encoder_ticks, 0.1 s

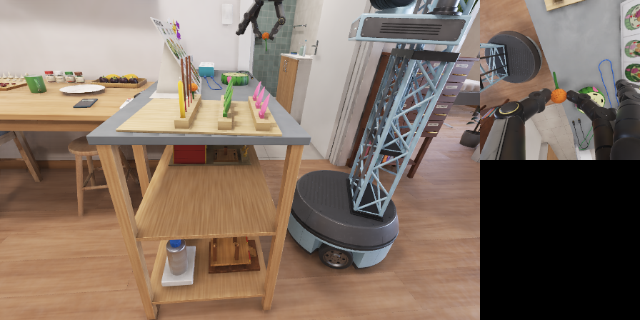R joints -25 17 -3 130 -6 33 22, 512 164 1090, 3 -7 -100, 100 10 3, 26, tips 0 -27 176, 30 107 170, 0 22 178, -30 106 170. Torso joints 625. Base. Camera 262 1193 1072, 27 -83 -48, -94 -33 5
1761,2246,2012,3521,1979,2422,2297,26,0,-27,176,30,107,170,0,22,178,-30,106,170,625,0,0,2048

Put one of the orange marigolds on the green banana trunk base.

1725,2277,1960,3517,1852,2377,2315,11,0,-22,175,30,103,172,0,12,174,-30,102,172,625,0,0,2048
